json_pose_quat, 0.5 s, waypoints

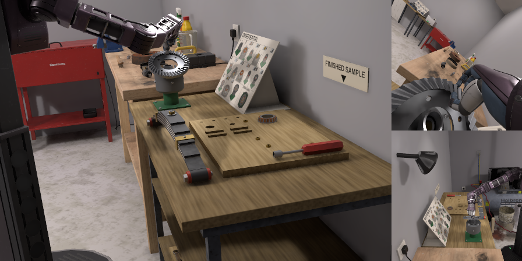R 639 -137 217, 23 27 -94, 62 70 35, 7, tips 15 26 92, 14 54 93, 5 38 53, -9 36 47, -18 35 43. Base. Camera -886 -1463 514, 75 59 -31, 60 -80 -7
{"arm": {"position": [0.639, -0.137, 0.217], "rotation": [0.062, 0.349, 0.920, 0.169], "gripper": 0.007, "thumb": [0.015, 0.026, 0.092], "index": [0.014, 0.054, 0.093], "middle": [0.005, 0.038, 0.053], "ring": [-0.009, 0.036, 0.047], "little": [-0.018, 0.035, 0.043]}, "base": [0.000, 0.000, 0.000]}

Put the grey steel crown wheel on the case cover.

{"arm": {"position": [0.647, -0.127, 0.190], "rotation": [0.010, 0.355, 0.935, 0.013], "gripper": 0.000, "thumb": [0.019, 0.056, 0.063], "index": [0.021, 0.029, 0.075]}}
